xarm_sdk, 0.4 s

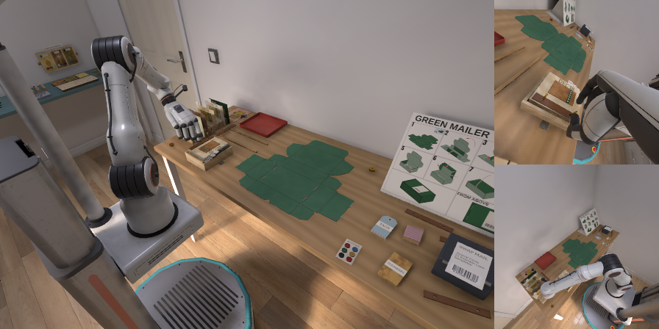R 442 251 98, -1 -5 -100, -9 -100 5, 14, tips 24 41 155, 25 92 156, 9 62 106, -14 58 94, -30 56 84. Base. Camera -144 -701 749, 55 58 -60, 66 -74 -10
arm.set_servo_cartesian([442.5, 251.3, 98.1, 177.3, 0.4, -4.9])
arm.set_gripper_position(90)
arm.move_thumb(23.9, 41.1, 154.7)
arm.move_index(24.6, 92.1, 156.3)
arm.move_middle(8.6, 61.6, 105.9)
arm.move_ring(-13.7, 57.6, 93.6)
arm.move_little(-30.2, 56.3, 83.6)
base.move(0.0, 0.0, 0.0)

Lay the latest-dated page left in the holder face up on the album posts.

arm.set_servo_cartesian([441.8, 251.9, 121.8, 177.2, 0.4, -5.0])
arm.set_gripper_position(92)
arm.move_thumb(24.0, 40.6, 154.7)
arm.move_index(24.5, 91.7, 156.1)
arm.move_middle(8.5, 61.9, 106.5)
arm.move_ring(-13.8, 57.8, 93.6)
arm.move_little(-30.2, 55.3, 84.7)
